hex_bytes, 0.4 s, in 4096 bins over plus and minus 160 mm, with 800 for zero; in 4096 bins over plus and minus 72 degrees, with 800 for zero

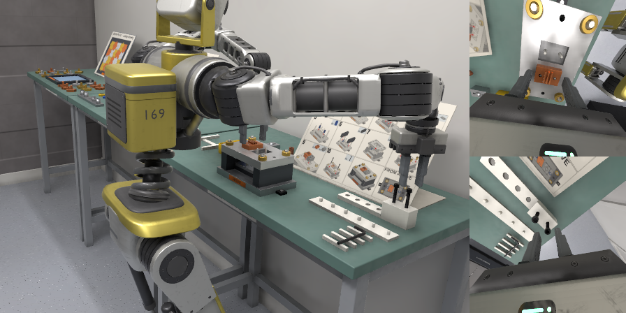R 423 373 991, 0 100 0, 100 0 9, 28. L 67 365 1268, 0 100 0, -82 0 -58, 60. Base. Camera 488, 1 32 95, 100 -4 0

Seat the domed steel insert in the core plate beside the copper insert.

800800800800800800BEA7BC64A51380080080073A800800800
